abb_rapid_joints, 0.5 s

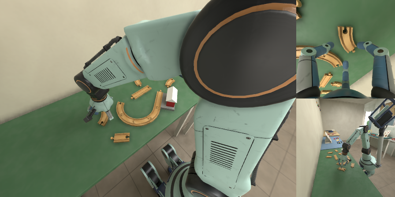R joints -22 1 110 -10 43 23, 453 158 53, 23 6 -97, 97 7 23, 67, tips 0 -42 147, 36 21 146, -35 21 146. Torso joints 24. Base. Camera 83 162 504, 52 -40 -76, -61 -79 0
MoveAbsJ [-22.2,0.8,110.0,-10.1,43.0,22.9], vmax, fine, tool0;
g_MoveTo 66.7;
Set_thumb [0.0,-41.6,146.7];
Set_index [35.9,20.8,146.4];
Set_middle [-35.4,20.6,146.2];
Set_torso [24.2];
Set_base [0.0,0.0,0.0];

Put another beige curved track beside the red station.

MoveAbsJ [-23.0,8.8,97.7,-6.7,60.2,32.7], vmax, fine, tool0;
g_MoveTo 66.9;
Set_index [36.0,20.9,146.4];
Set_middle [-35.5,20.7,146.1];
Set_base [-0.1,-0.1,0.0];
